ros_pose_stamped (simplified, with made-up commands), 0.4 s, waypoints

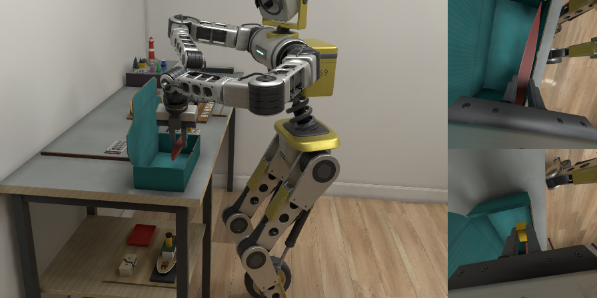R 346 17 899, 8 25 -97, -95 32 0, 17. L 404 187 900, -9 -25 -97, -95 32 0, 21. Base. Camera 584 1527 1405, -21 -91 -36, -98 22 3
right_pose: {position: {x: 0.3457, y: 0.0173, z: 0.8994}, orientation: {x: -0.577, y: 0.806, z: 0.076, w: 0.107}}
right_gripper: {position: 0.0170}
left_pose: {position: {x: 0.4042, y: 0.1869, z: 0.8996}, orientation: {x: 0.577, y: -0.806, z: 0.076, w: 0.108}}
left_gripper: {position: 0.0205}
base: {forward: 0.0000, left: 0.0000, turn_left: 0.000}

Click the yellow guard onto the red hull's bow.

right_pose: {position: {x: 0.3498, y: 0.0274, z: 0.8984}, orientation: {x: -0.577, y: 0.806, z: 0.076, w: 0.107}}
right_gripper: {position: 0.0003}
left_pose: {position: {x: 0.4008, y: 0.1766, z: 0.8997}, orientation: {x: 0.577, y: -0.806, z: 0.076, w: 0.108}}
left_gripper: {position: 0.0000}
